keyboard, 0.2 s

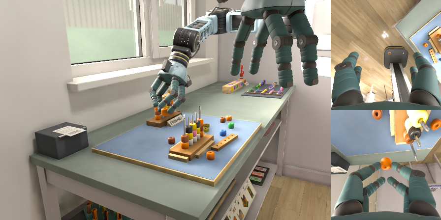R -16 178 708, -36 83 -43, 77 1 -64, 19, tips 19 -17 131, 19 18 131, -19 11 129, -19 -9 128. L 153 48 387, 0 100 0, -23 0 97, 112, tips 19 66 131, 19 -66 131, -19 -66 131, -19 66 131. Base. Camera 337, -1 26 97, 100 4 0

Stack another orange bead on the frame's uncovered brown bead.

R> d26 r12 s15 q3 x15
